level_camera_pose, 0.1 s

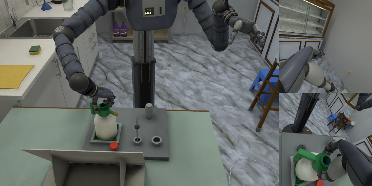R -175 700 846, 1 100 0, 69 0 73, 51, tips 15 13 124, 24 79 126, 6 79 125, -10 41 66, -22 39 59. L 421 420 909, -17 52 -84, -96 12 27, 96, tips 15 12 123, 21 -106 124, 4 -106 125, -13 -107 122, -28 -104 102. Base. Camera 899, -1 59 81, 100 2 0
R456675462501600500569500573051t500500500i500500500m500500500r500500500l500500500 L605605477483552416404512527096t500500500i500500500m500500500r500500500l500500500 B500500500

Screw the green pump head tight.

R456675462500600500569500573034t500504500i500501500m500500499r500500499l500500499 L605605478483552416404512527096
